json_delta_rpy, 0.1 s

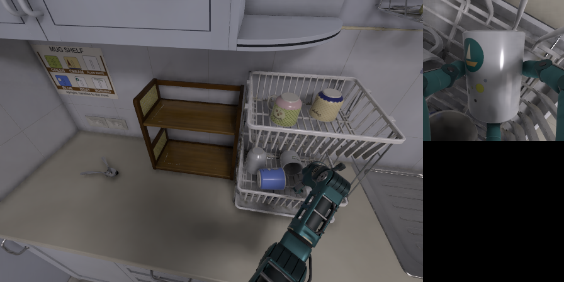R 557 -394 82, 27 -14 -95, -93 21 -30, 69, tips 0 -45 152, 39 23 152, -33 19 152. Base. Head -1 41. Camera 114 -2 725, 75 -2 -66, -2 -100 0

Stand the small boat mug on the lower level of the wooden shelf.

{"arm": {"grip": 0.34, "thumb": {"thumb_x": 0.0, "thumb_y": 4.9, "thumb_z": -2.6}, "index": {"index_x": -5.3, "index_y": -3.5, "index_z": -4.1}, "middle": {"middle_x": 5.2, "middle_y": -2.7, "middle_z": -4.4}}}
